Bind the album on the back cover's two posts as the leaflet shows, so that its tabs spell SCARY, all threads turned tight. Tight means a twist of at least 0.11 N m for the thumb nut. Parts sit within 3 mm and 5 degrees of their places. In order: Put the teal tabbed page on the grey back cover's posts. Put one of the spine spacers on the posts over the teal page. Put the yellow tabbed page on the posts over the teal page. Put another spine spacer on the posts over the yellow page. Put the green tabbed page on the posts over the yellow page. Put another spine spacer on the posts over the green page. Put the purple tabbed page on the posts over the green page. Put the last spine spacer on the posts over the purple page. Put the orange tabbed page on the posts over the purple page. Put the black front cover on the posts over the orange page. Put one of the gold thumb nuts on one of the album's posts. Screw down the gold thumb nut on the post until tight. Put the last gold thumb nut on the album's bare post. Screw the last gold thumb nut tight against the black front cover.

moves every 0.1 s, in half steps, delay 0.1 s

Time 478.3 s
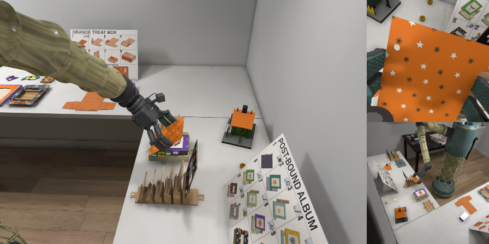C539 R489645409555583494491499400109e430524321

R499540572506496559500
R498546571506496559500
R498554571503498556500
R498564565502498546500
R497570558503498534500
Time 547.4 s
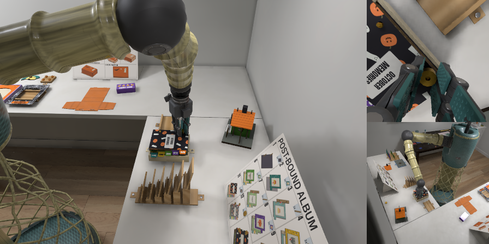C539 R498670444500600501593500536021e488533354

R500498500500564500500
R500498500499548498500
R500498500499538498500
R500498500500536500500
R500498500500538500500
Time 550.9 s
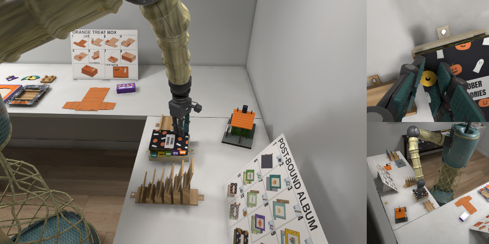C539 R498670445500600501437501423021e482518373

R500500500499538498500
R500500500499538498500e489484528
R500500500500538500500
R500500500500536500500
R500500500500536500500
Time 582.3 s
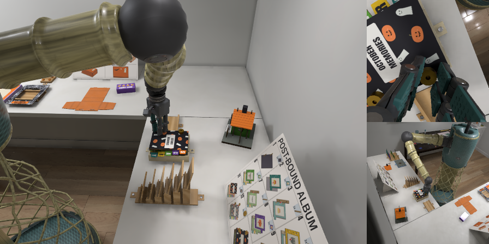C539 R476670446500600500447500585021e489537352

R498500501500604500500e502506493
R498498501500604500500
R498498501502604499500
R498500501500604500500
R498500501500604500500
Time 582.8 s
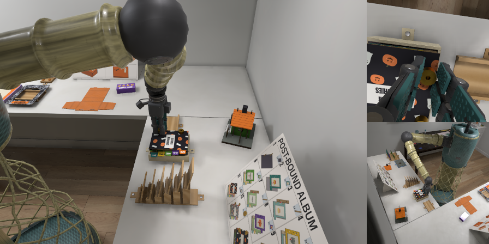C539 R476670446500600501540499592021e489538352

R498498501500604500500
R498498501500604500500e500504494
R498498501500604500500
R498498501502604499500
R500500503500604500500
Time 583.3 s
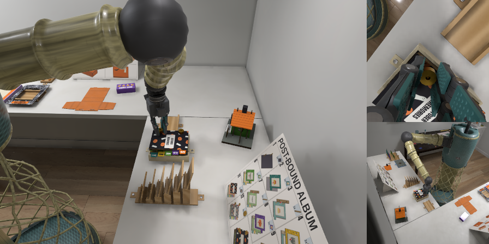C539 R476670446500600501598500520021e489538352

R500500503500604500500
R501500502500604500500e502506496
R501500502502604499500
R501500502502606499500
R500500500500604500500
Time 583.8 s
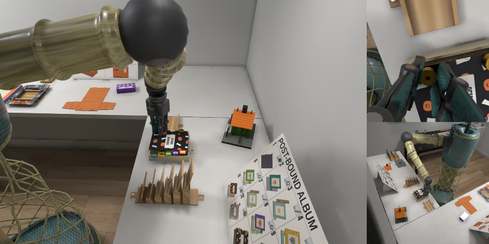C539 R476670446500600501572501430021e489539351

R501500502500604500500
R500500500500604500500e500504497
R500500500500604500500
R500498500500604500500
R500498500500604500500
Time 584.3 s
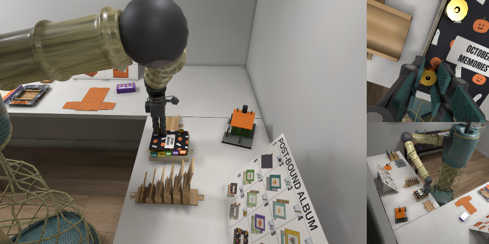C539 R476670446500600501483501401021e489539351

R500500500497604500500e502506499
R500500500499566498500
R500500500500486500500
R500498500500422500510
R500498500500396500507
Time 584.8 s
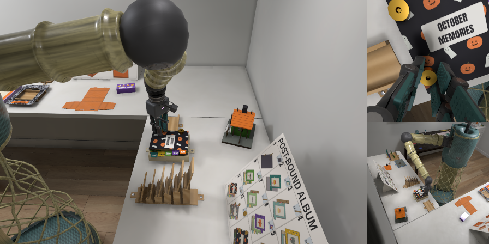C539 R476670446500600501446501416021e489540351

R500500500500392500500
R498500501500394500500
R498500501500396500500e500502500
R498500501500396500500
R499500498500396500500
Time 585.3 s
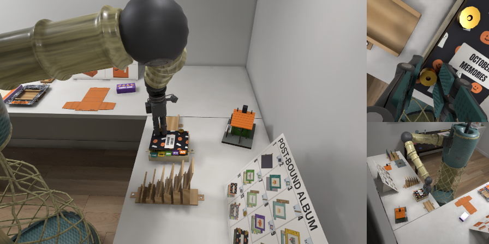C539 R476670446500600501539501408028e489539351

R500498500500396500500
R500498500500396500500
R498498501500396500500
R498500501500396500500
R498500501502396499500e500502497
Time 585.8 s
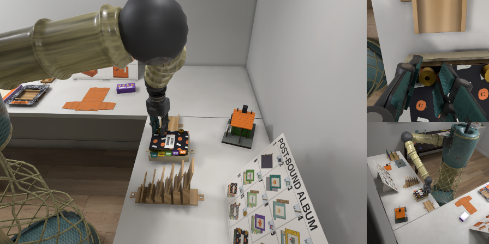C539 R476670446500600500598500480028e489538352

R498500501502396499500
R499498498500396500500
R500498500500396500500
R500500503500396500500
R498500501500396500500e502506499
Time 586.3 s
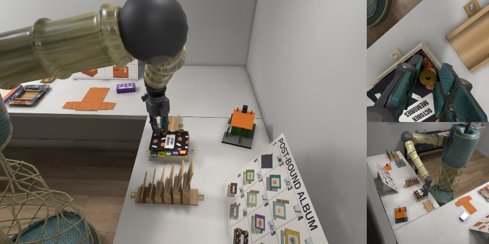C539 R476670446500600501572499569028e489538352

R498498501500396500500
R500498500500396500500
R500500500500396500500
R498500501500396500500
R498500501500396500500
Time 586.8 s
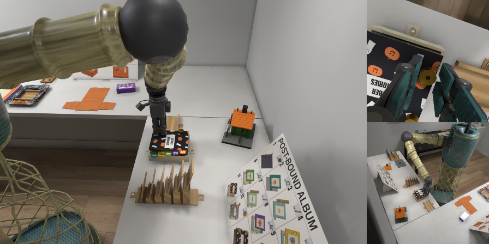C539 R476670446500600501484499599028e489538352

R500498500500396500500
R500498500500396500500e500502500
R498500501500396500500
R498500501500398500500
R498498501502430499500
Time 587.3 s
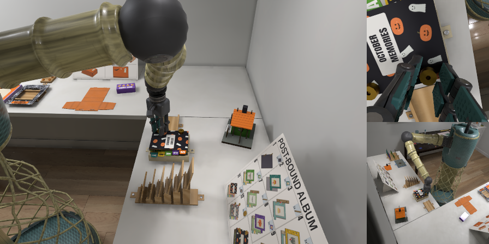C539 R476670446500600501410500543028e489537353

hold
R497500500499496498500
hold
R498500501500502500490
R500500500500534500500
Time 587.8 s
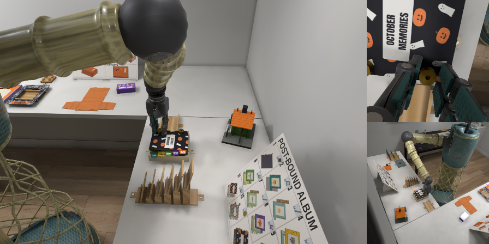C539 R476670446501600501403501522028e489537353

R500498500500576500500
R500498500500598500500e500506494
R500498500500604500500
R500498500500604500496
R498498501500604500500
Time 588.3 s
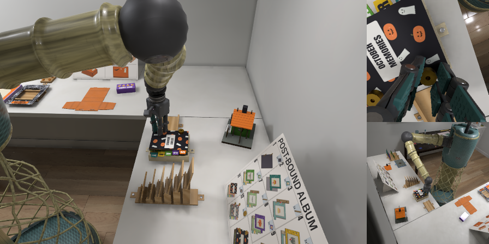C539 R476670446500600501444500583021e489538352

R498500501500604500500
R498498501500604500500
R498498501500604500500e500502494
R498498501500604500500
R498498501500604500500
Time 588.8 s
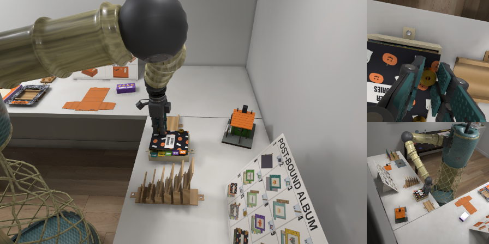C539 R476670446500600501536499593021e489538352

R498498501500604500500e502506496
R498498501500604500500
R498498501500604500500
R500498500500604500500
R498498501500604500500
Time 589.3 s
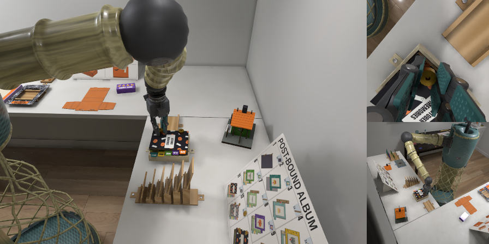C539 R476670446500600501597500523021e489538352

R498500501500604500500
R498500501500604500500e500504497
R498500501500604500500
R498500501500604500500
R500498500500604500500e500504497
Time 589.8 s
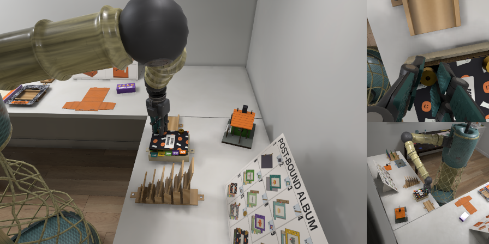C539 R476670446500600501574501433021e489539351

R500498500500604500500
R498500501500604500500
R498500501499606498500
R498500501500606500500e500504497
R500498500500604500500
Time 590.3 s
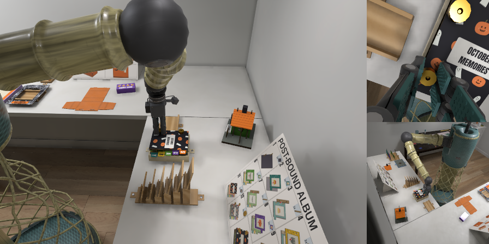C539 R476670446500600501487501401021e489539351

R500498500500604500500
R500498500500578500500
R498500501500502500500e502506499
R498500501500430500510e502504499
R500500500500400500507
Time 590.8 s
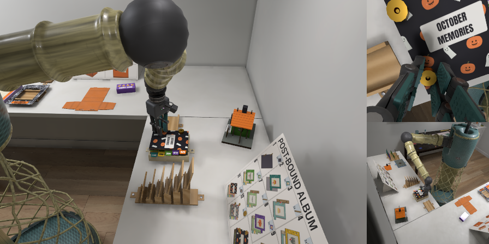C539 R476670446500600501444501417021e489540351

R500498500500396500500
R498498501500396500500
R498498501500396500500
R500500500500396500500
R499500498500396500500e500502497
